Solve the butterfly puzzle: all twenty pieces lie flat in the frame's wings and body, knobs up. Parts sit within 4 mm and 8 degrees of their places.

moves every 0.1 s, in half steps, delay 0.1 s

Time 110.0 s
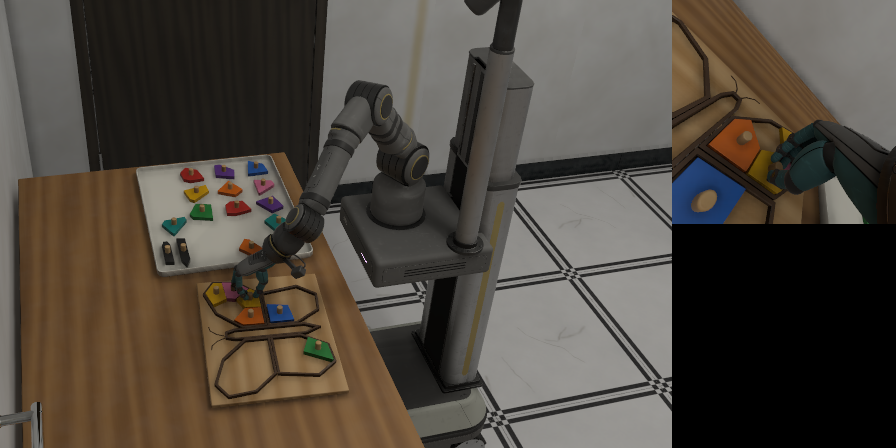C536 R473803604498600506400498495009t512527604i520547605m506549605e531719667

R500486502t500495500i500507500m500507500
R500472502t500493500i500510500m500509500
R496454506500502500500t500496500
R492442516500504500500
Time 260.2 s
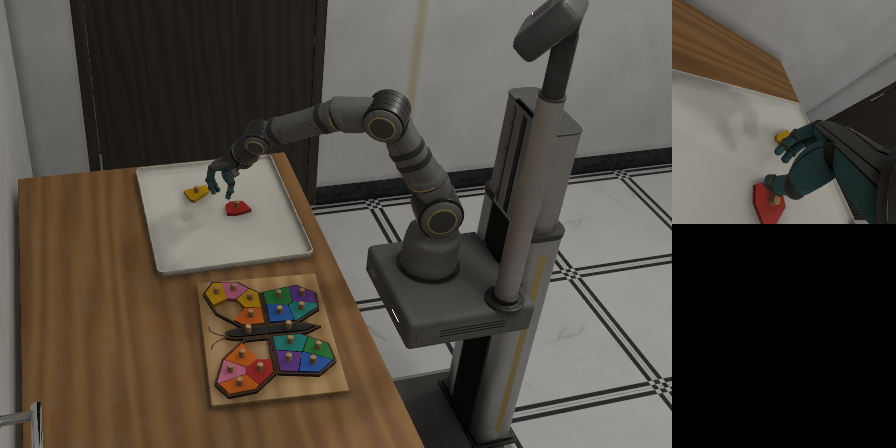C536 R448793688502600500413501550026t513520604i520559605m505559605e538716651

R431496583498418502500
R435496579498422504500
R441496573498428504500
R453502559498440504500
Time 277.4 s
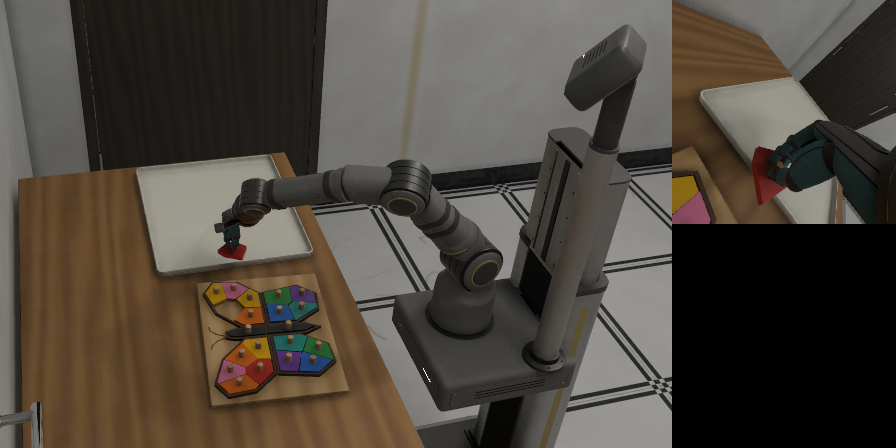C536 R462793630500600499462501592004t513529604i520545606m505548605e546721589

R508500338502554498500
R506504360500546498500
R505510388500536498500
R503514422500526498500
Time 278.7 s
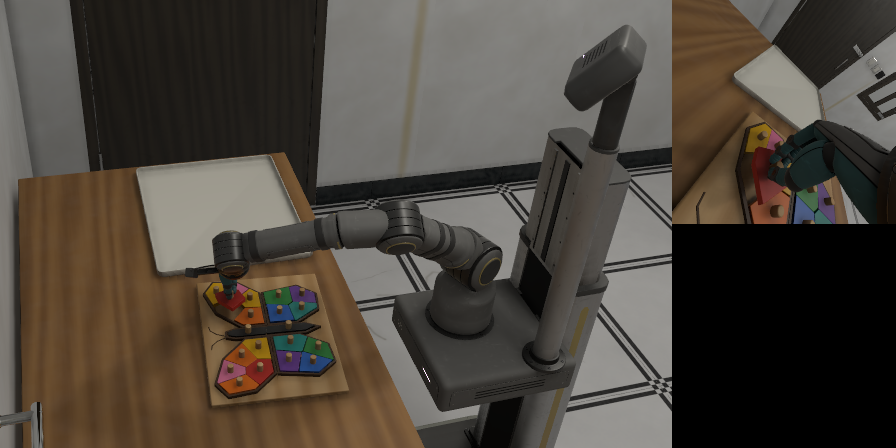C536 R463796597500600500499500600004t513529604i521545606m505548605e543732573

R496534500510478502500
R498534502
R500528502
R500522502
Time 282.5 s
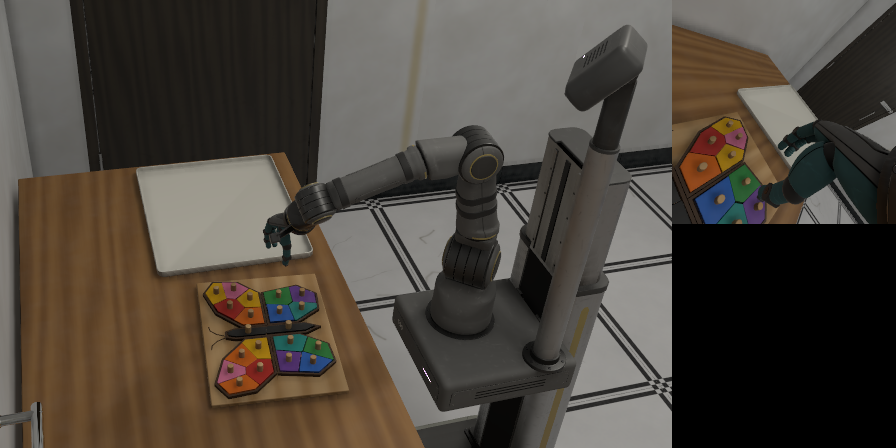C536 R490772602498600501447498585050t513508605i520571606m505571606e580706603

R578498513500462498500
R548498509500478498500
R522500506500490498500
R508500502
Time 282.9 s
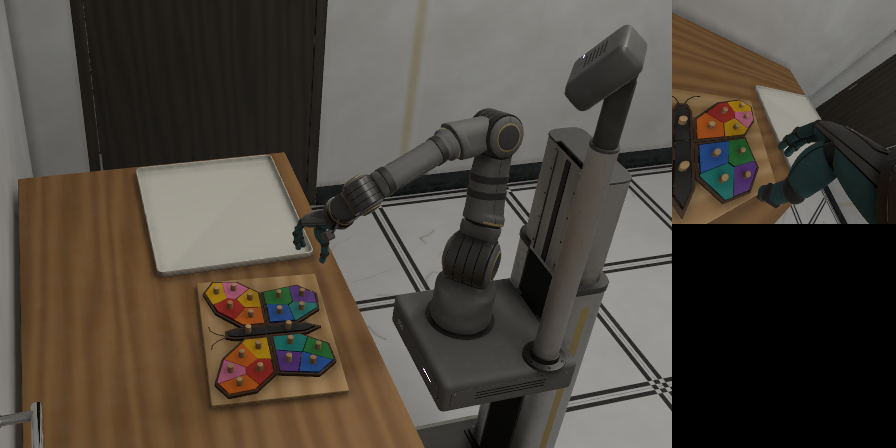C536 R505772604499600500427499569050t513508605i520571606m505571606e593711627

hold
hold
hold
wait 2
R496500500
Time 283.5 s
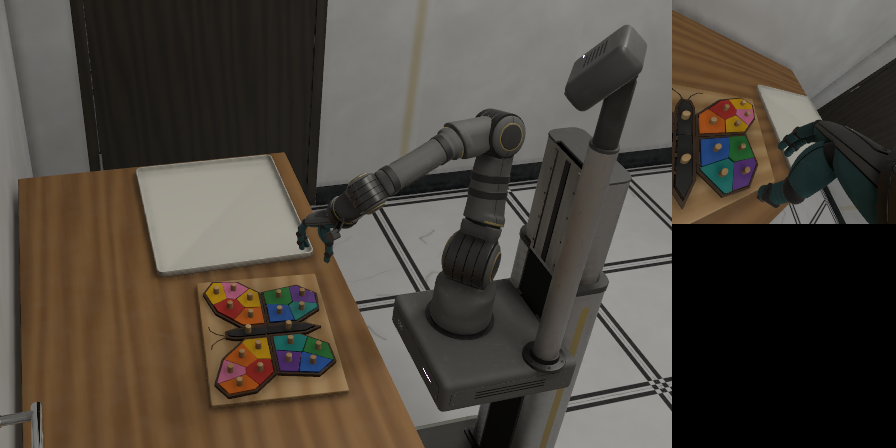C536 R507772604500600500426500568050t513508605i520571606m505571606e594711628

hold
hold
hold
hold
hold
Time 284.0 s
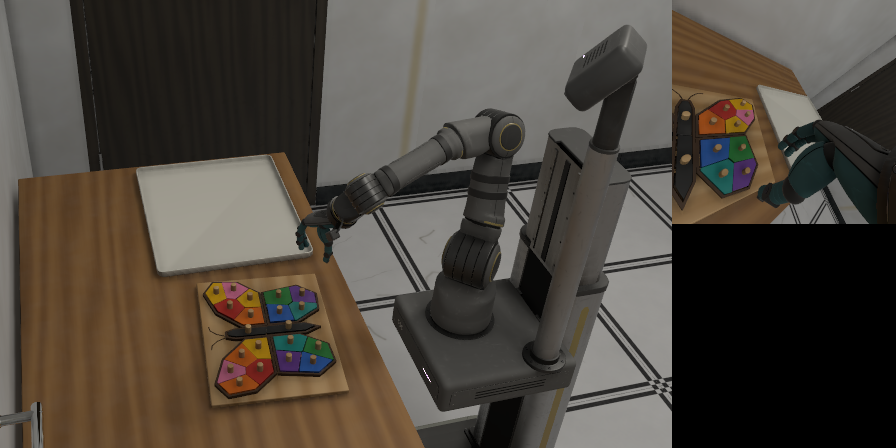C536 R506772604500600500426500568050t513508605i520571606m505571606e594711628

hold
hold
hold
hold
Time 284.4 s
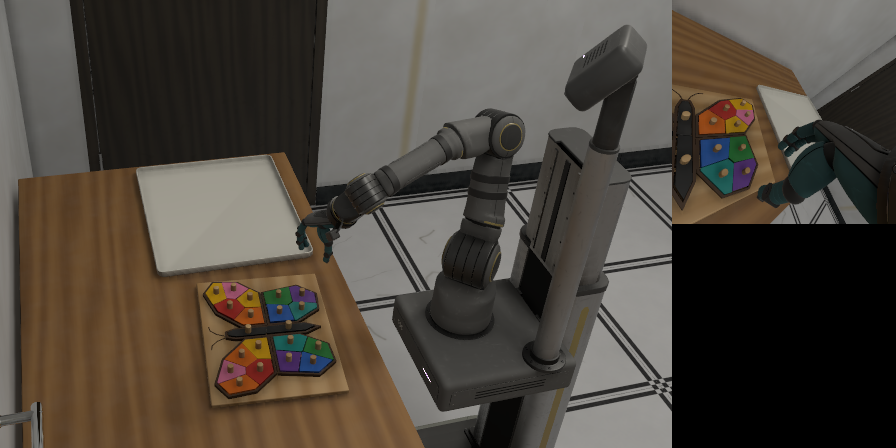C536 R506772604500600500426500568050t513508605i520571606m505571606e594711628

hold
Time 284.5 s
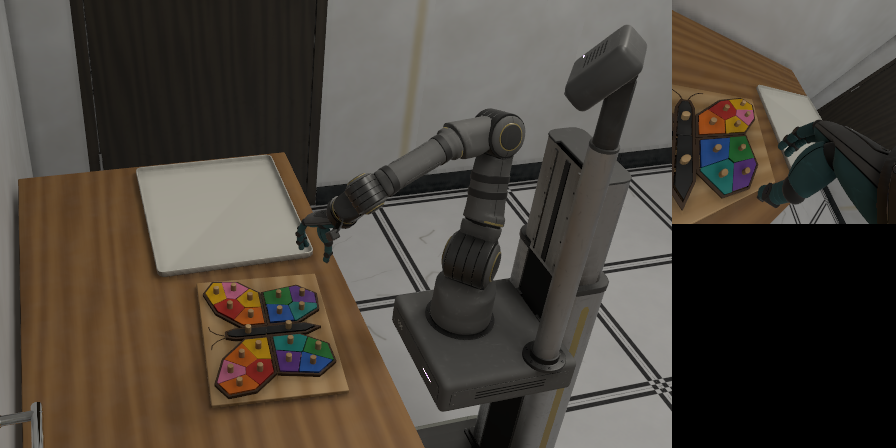C536 R506772604500600500426500568050t513508605i520571606m505571606e594711628

hold
hold
hold
hold
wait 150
done
